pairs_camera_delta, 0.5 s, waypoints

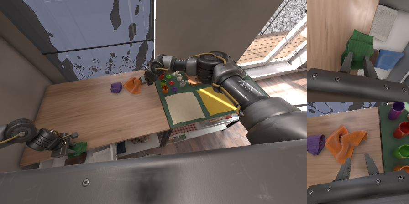R -56 -150 811, -25 4 97, 91 -33 25, 37. L -468 271 640, 0 54 84, 24 82 -52, 29. Base. Head -6 57. Camera 1436, 0 -54 -84

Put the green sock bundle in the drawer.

R: position x=+0 y=+0 z=+0 | L: position x=+2 y=+5 z=-3 rotation rx=-0.1 ry=+0.0 rz=+0.0 grip=-1 | base forward=+0 left=+0 turn_left=+0.0
